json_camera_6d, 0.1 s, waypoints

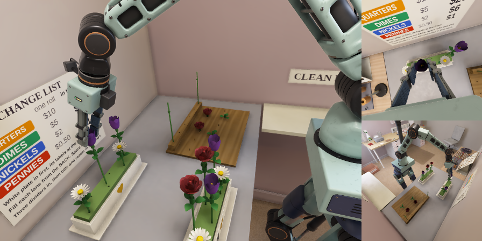R -249 37 593, -32 71 63, 33 -54 78, 33. Base. Camera 615, -8 -84 -54
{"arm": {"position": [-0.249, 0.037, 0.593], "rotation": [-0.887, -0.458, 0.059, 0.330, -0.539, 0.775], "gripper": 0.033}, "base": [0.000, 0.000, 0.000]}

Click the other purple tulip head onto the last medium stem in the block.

{"arm": {"position": [-0.249, 0.041, 0.596], "rotation": [-0.887, -0.457, 0.059, 0.329, -0.538, 0.776], "gripper": 0.013}, "base": [0.001, 0.000, 0.000]}
